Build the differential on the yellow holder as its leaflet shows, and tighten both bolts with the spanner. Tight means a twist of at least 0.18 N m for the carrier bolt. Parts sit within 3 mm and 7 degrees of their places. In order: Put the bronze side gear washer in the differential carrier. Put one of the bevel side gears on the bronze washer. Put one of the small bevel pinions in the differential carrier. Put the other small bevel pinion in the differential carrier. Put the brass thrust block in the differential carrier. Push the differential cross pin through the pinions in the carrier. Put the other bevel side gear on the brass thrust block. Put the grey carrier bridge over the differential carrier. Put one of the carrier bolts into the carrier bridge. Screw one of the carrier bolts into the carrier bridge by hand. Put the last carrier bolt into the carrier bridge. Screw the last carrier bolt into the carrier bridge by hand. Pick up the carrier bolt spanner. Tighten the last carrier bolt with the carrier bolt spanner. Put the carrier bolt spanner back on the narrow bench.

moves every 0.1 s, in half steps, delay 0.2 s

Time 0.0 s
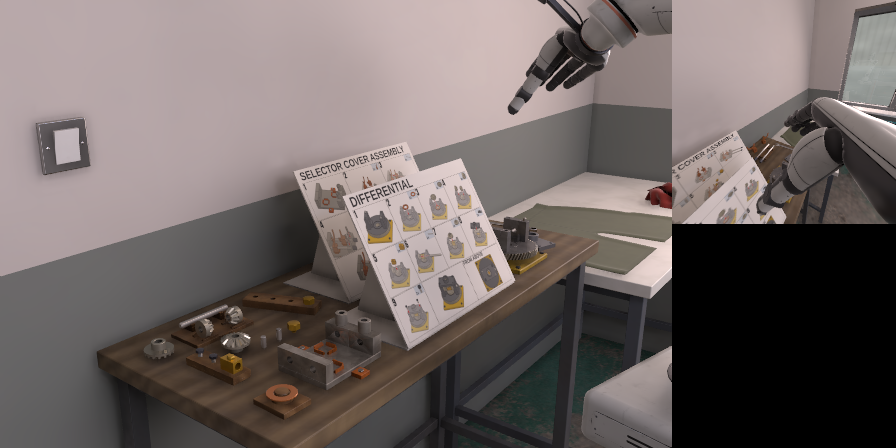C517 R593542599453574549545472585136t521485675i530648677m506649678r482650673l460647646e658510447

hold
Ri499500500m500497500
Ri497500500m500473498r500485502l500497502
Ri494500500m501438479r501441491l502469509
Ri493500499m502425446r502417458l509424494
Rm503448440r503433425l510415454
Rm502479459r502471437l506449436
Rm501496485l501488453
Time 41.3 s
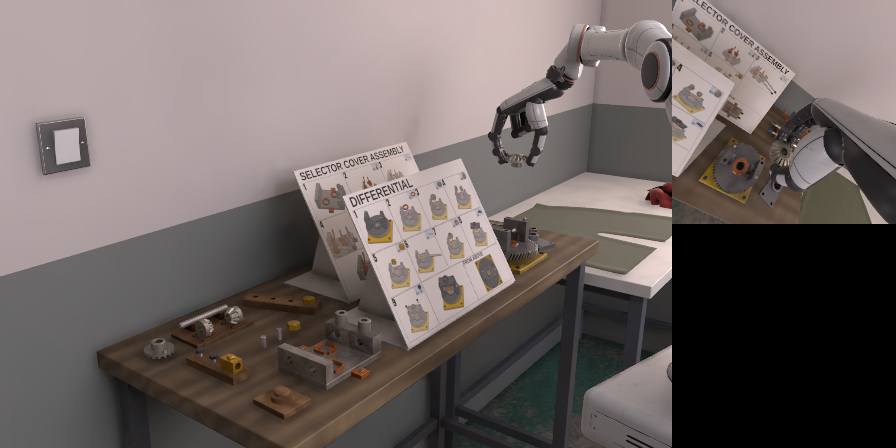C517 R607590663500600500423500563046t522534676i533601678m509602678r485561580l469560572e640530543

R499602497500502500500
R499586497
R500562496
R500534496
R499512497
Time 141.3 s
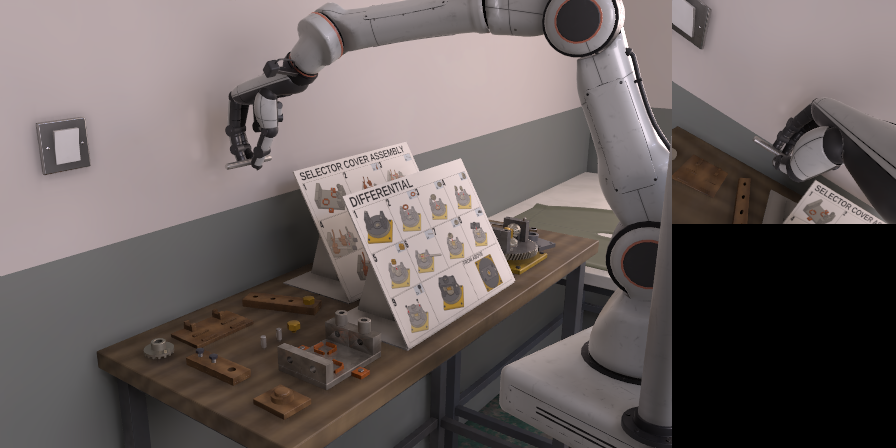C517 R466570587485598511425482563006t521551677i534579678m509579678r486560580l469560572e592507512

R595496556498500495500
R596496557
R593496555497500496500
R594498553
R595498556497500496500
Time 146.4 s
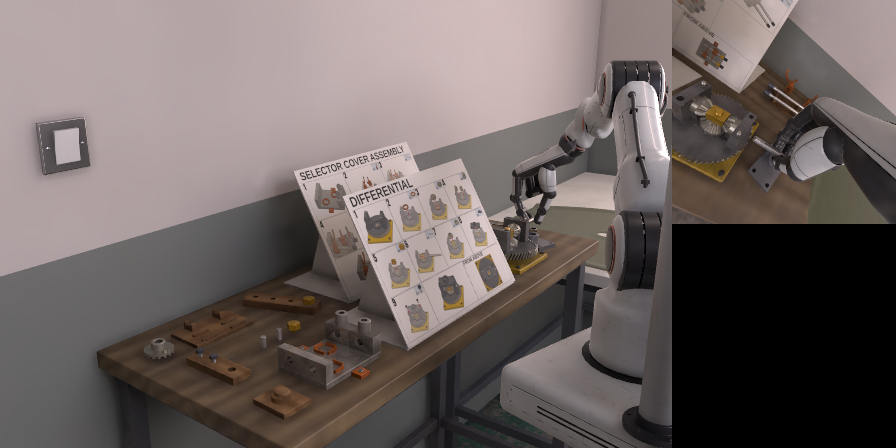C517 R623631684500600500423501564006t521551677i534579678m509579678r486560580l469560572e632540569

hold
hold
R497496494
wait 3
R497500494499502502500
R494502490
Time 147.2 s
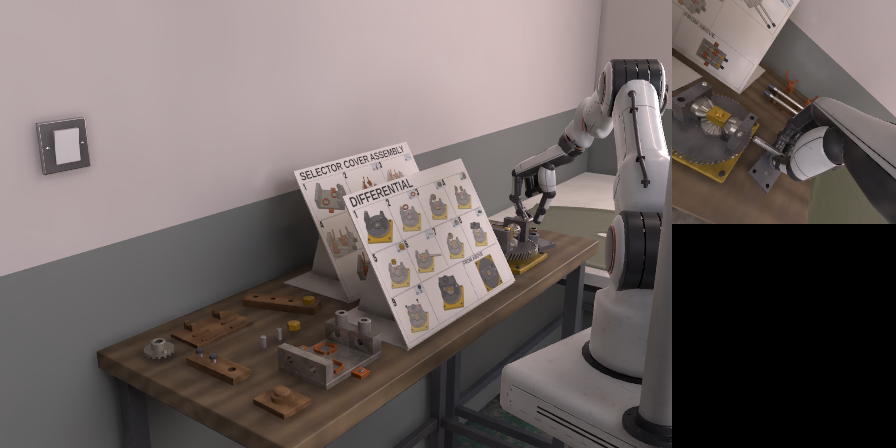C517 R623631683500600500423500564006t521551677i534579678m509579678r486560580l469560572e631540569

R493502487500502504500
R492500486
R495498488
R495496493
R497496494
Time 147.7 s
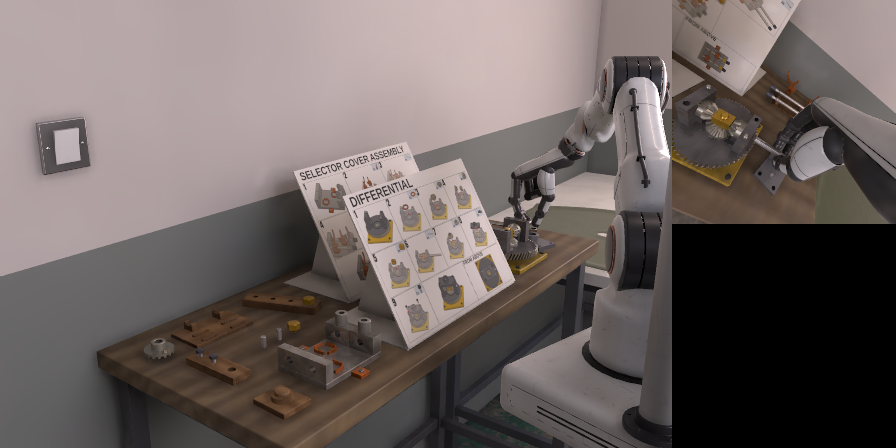C517 R621632681498600499424499565006t521551677i534579678m509579678r486560580l469560572e631538567

hold
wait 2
R497496496
R495496493
R494496490
R494496490
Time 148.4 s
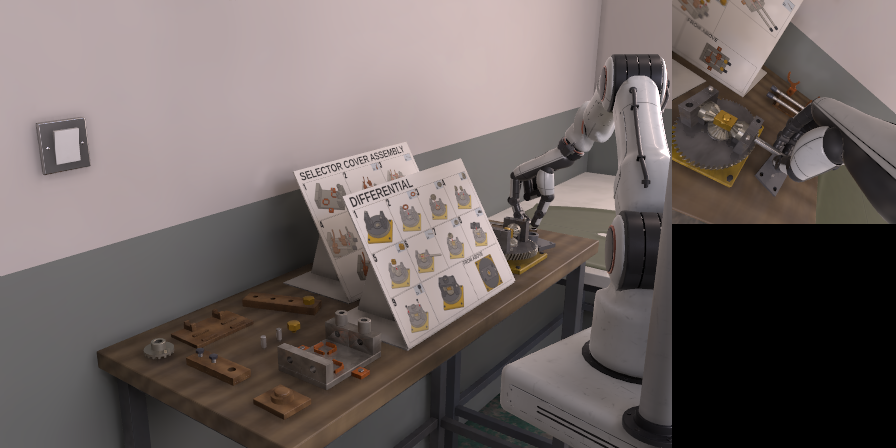C517 R621632680498600499424499565006t521551677i534579678m509579678r486560580l469560572e631537567

R492496489
R492496489
R494496490
R495496488
R493496487
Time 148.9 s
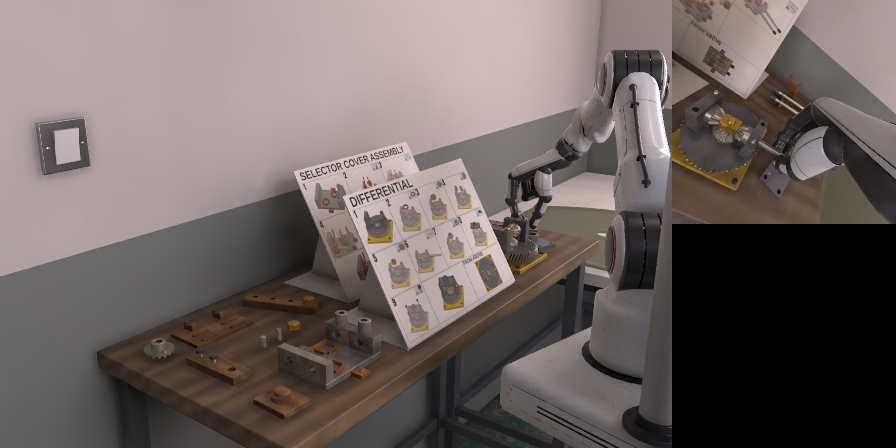C517 R619632678498600499424499565006t521551677i534579678m509579678r486560580l469560572e630535565

R492496489
R492496489
R494496490
R494496490
R492498489
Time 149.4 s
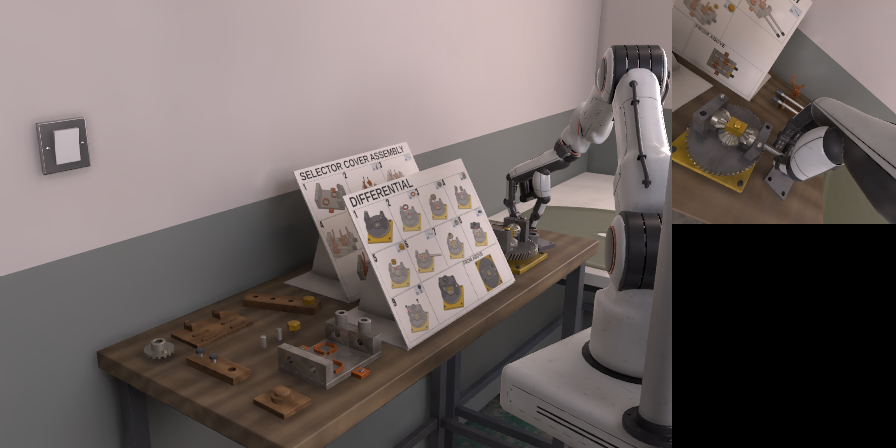C517 R617632676498600499424499565006t521551677i534579678m509579678r486560580l469560572e629533564

R492496489
R492494489
R492496489
R492498489
R494496490
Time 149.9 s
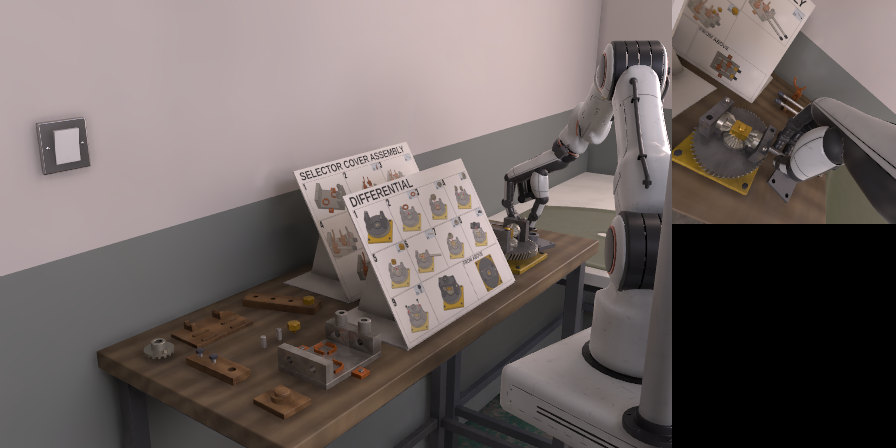C517 R615632674498600499424499565006t521551677i534579678m509579678r486560580l469560572e628531562

R497496494499502502500
hold
R501496498500500500500
hold
hold
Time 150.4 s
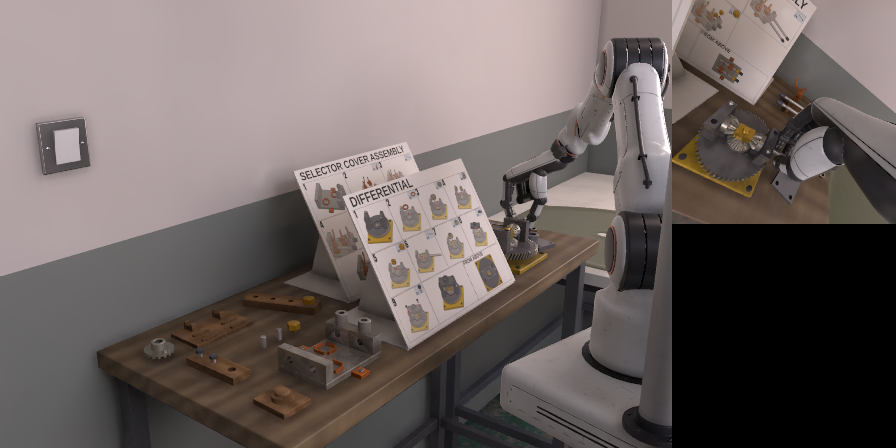C517 R614632673498600499424499565006t521551677i534579678m509579678r486560580l469560572e628530561

R499498497t500511497i499495499m500495498
Rt500501500i500499500m500499500
Rt500499500i500501500m500501500
Rt500499500i500502500m500502500
Rt500499499i500502499m500502499
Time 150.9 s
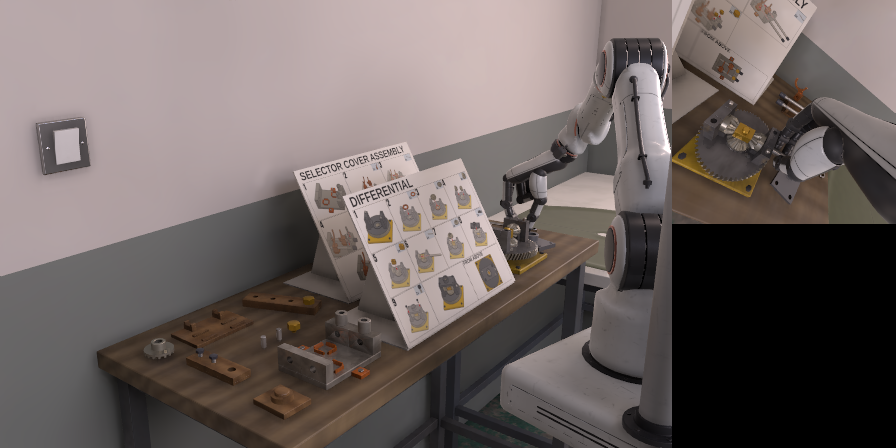C517 R614632673498600499424499565009t521550677i534580678m509580678r486560580l469560572e628530562

Rt500498500i500503500m500502500
Rt500494500i500506500m500507500r500498503l500499502
Rt501496500m500506500r500499505l501497507
Ri500504500r500499505l501498504
Rr500499509l501498507
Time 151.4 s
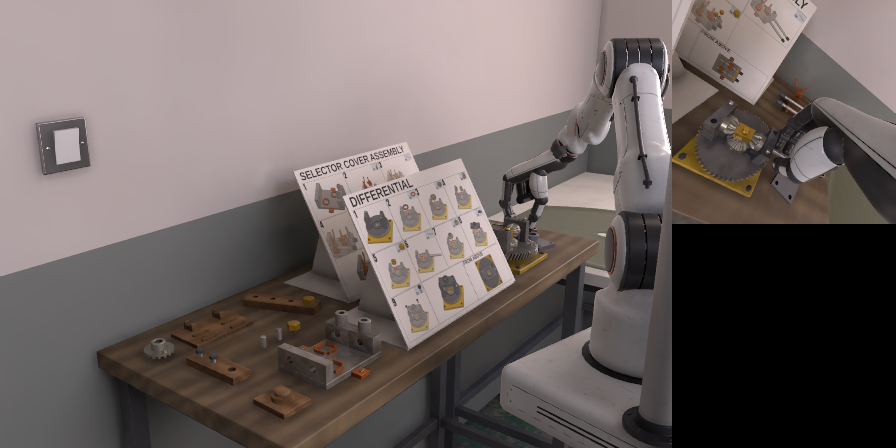C517 R614632673498600499424499565019t521545677i534586678m509586678r486559582l468559574e628530562

Rl501499506
Rr500499506l501499506
hold
Rr500500502
hold
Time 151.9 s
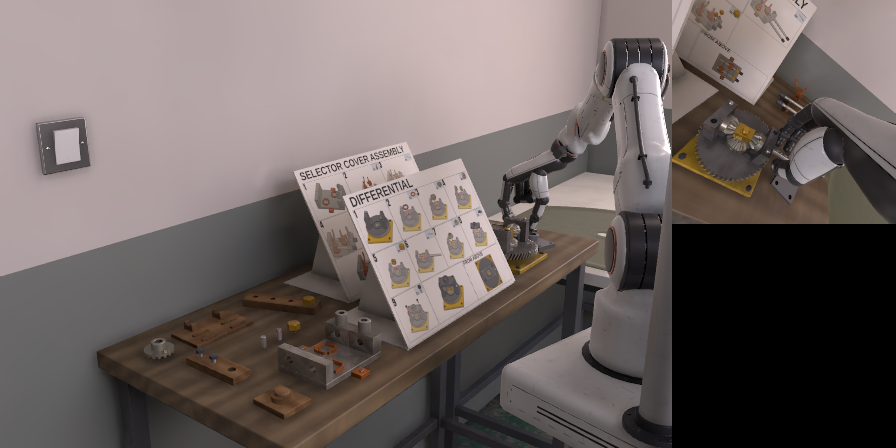C517 R614632673498600499424499565022t521545677i534588678m509588678r486557593l470556584e628530562

R503496499
R511496508
R521498520
R529500534
R535498540
R537496541
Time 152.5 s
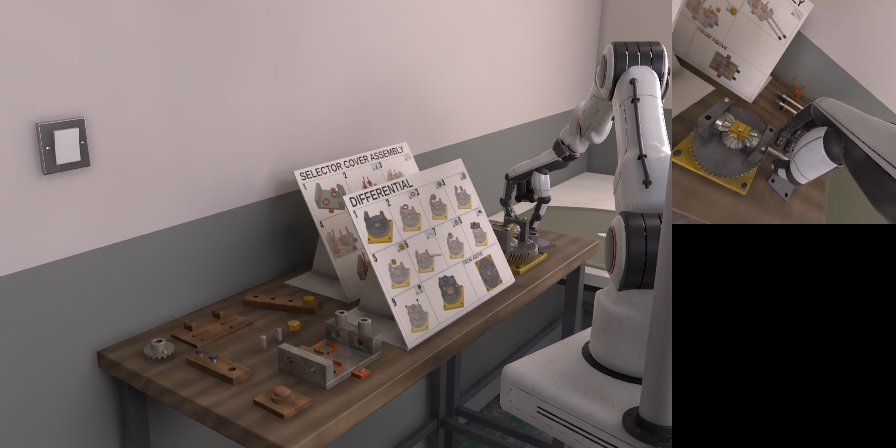C517 R618632677498600499424499565022t521545677i534588678m509588678r486557594l470556585e630535565

R536496538502502501500
R536498531
R533498515
R528496495
R519494483
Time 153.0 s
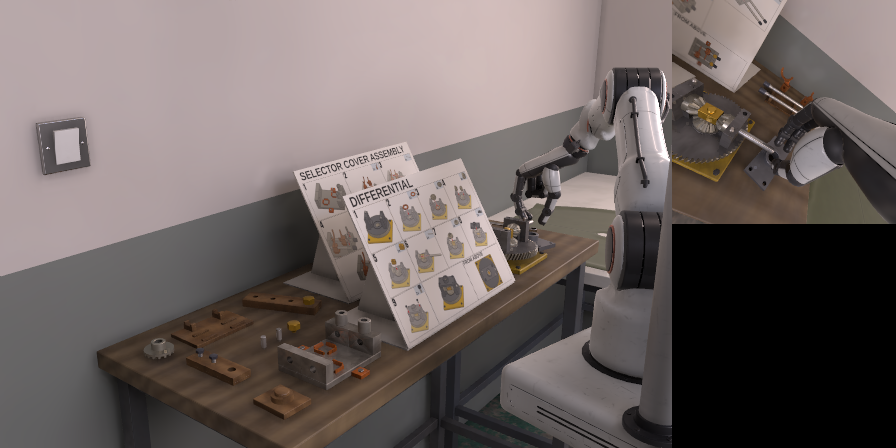C517 R628632687497600499425499566022t521545677i534588678m509588678r486557594l470556585e635546572

R510496482
R506498489
R503498495
hold
hold
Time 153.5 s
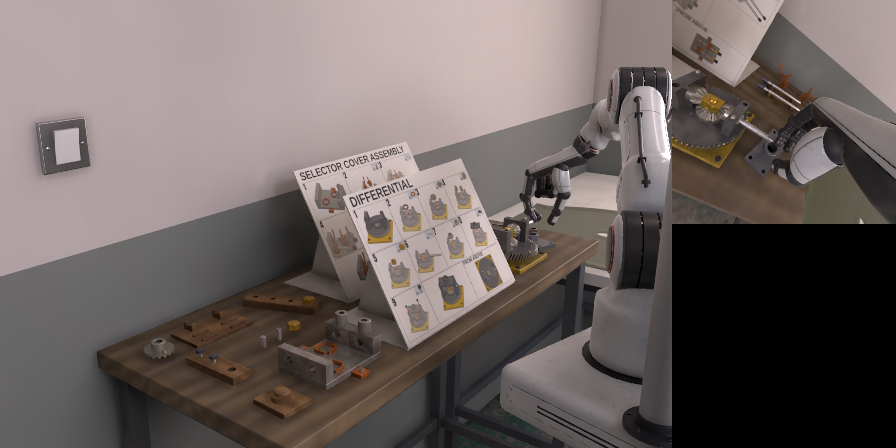C517 R631632685497600499425498566022t521545677i534588678m509588678r486557594l470556585e636543570

hold
R497498496
R495498493
R492496489
R492496489
R492498489
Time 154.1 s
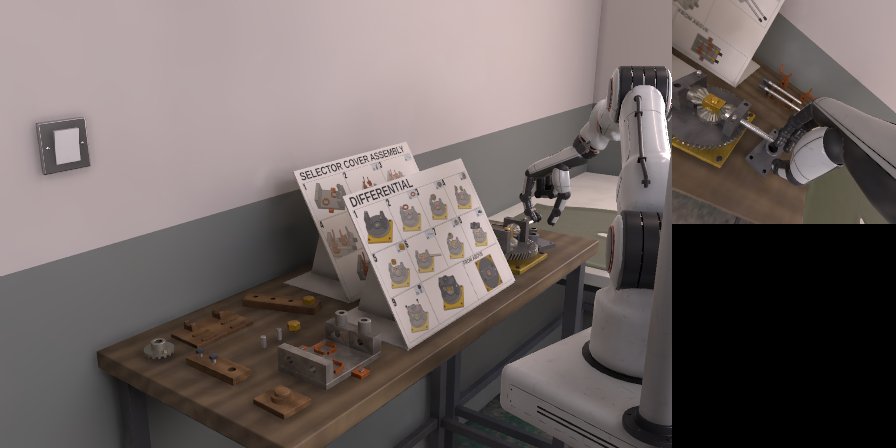C517 R630632683497600499425498566022t521545677i534588678m509588678r486557594l470556585e635542569

R492500489
R492498489
R492496489
R492498489
R492498489
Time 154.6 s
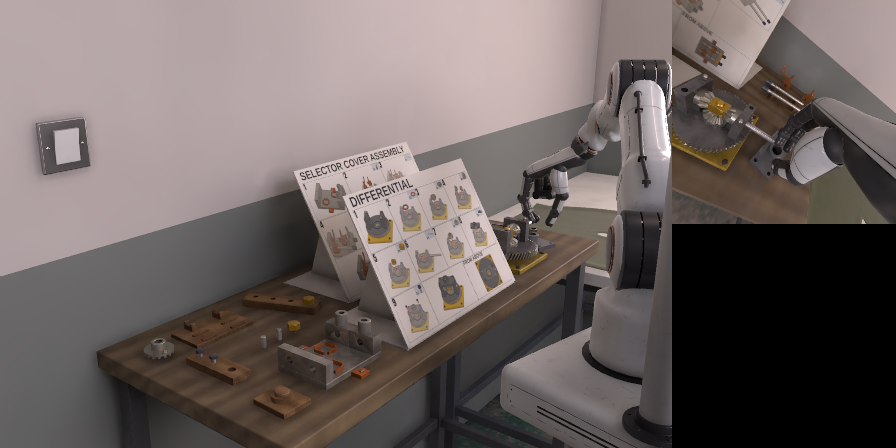C517 R628632681497600499425498566022t521545677i534588678m509588678r486557594l470556585e634539568

R492498489
R492496489
R492496489
R492498489
R492498489
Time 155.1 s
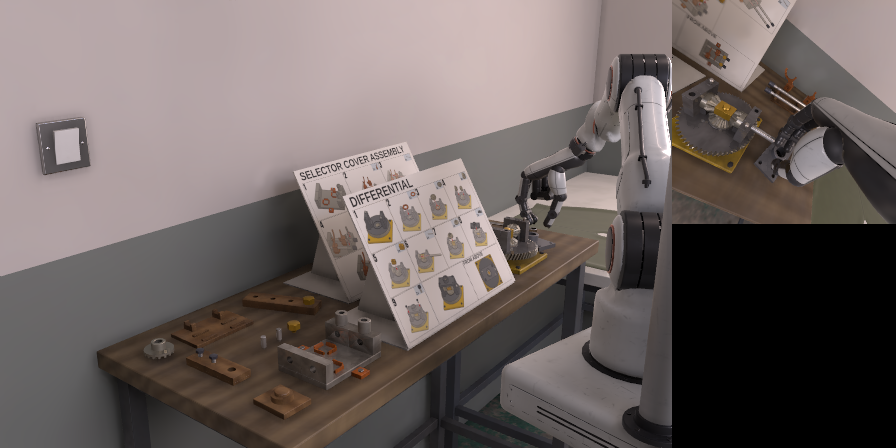C517 R627632679497600499425498566022t521545677i534588678m509588678r486557594l470556585e633537566

R492498489
R492496489
R492496489
R492498486
R492498489
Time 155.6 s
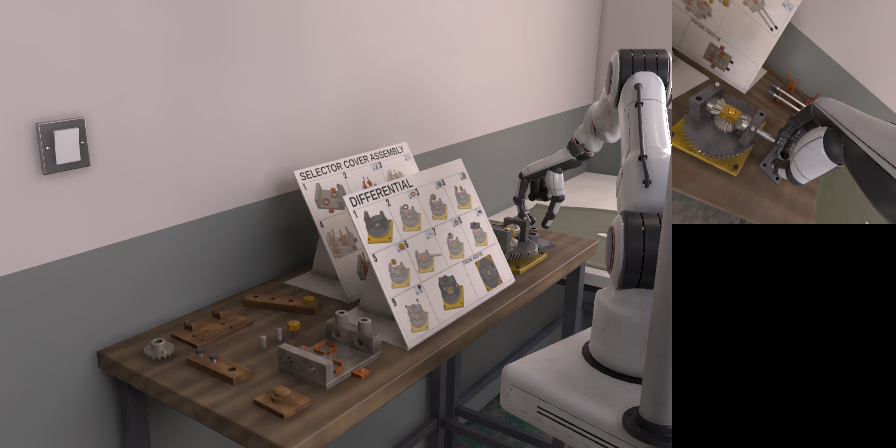C517 R625632677497600499425498566022t521545677i534588678m509588678r486557594l470556585e632534564

R492496489
R492498489
R492498489
R493498487
R493498487
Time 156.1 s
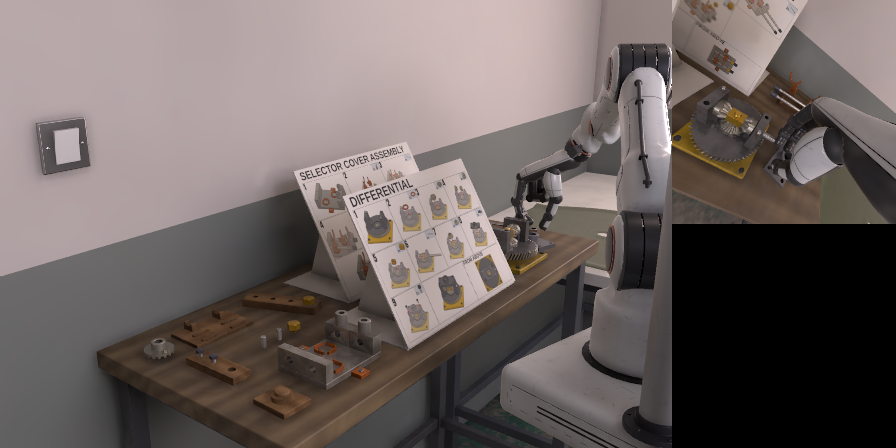C517 R623632675497600499425498566022t521545677i534588678m509588678r486557594l470556585e631532563

R492496489
R492496489
R492498489
R492498489
R492498489
